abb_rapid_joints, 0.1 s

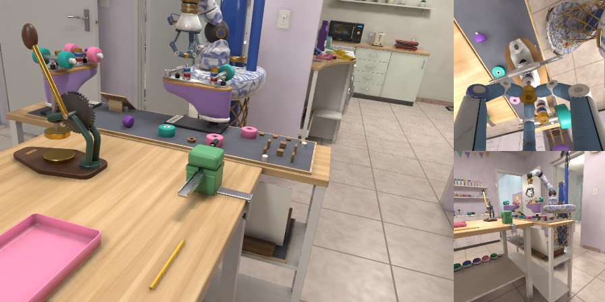R joints 48 29 70 106 -30 67 -98, 472 48 1039, 0 0 -100, -66 75 1, 21, tips 0 -20 132, 16 9 132, -16 9 132. Torso joints 542. Base. Camera 1678 587 1246, -88 -26 -39, -32 94 10
MoveAbsJ [47.6,29.3,70.2,105.7,-29.7,66.8,-98.4], vmax, fine, tool0;
g_MoveTo 21.5;
Set_thumb [0.0,-19.9,131.9];
Set_index [16.1,8.6,132.0];
Set_middle [-15.8,8.8,131.7];
Set_torso [541.6];
Set_base [0.0,0.0,0.0];

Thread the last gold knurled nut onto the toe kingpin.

MoveAbsJ [47.3,29.6,69.8,106.3,-30.1,66.0,-98.1], vmax, fine, tool0;
g_MoveTo 6.7;
Set_thumb [0.0,-11.5,127.0];
Set_index [6.1,0.9,124.1];
Set_middle [-6.8,2.1,124.7];
Set_base [0.1,0.0,0.0];
